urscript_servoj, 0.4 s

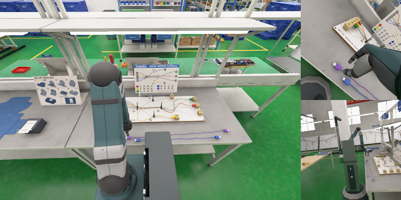R joints 87 33 145 -25 0, 95 -335 922, -2 19 -98, 6 -98 -19, 13, tips 16 27 125, 16 67 126, 6 43 74. Torso joints 756. Base. Head -92 46. Camera -60 92 1710, -2 -70 -72, -100 3 0
servoj([1.5138, 0.5838, 2.5343, -0.4320, -0.0069])
rq_move(219)
set_thumb([0.016, 0.027, 0.125])
set_index([0.016, 0.067, 0.126])
set_middle([0.006, 0.043, 0.074])
set_torso([0.756])
set_base([0.000, 0.000, 0.0000])
set_head([-1.5995, 0.7982])

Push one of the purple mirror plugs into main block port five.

servoj([1.5130, 0.5840, 2.5344, -0.4324, -0.0059])
rq_move(221)
set_thumb([0.015, 0.027, 0.125])
set_index([0.015, 0.067, 0.126])
set_base([0.011, 0.000, 0.0000])
set_head([-1.5978, 0.7983])
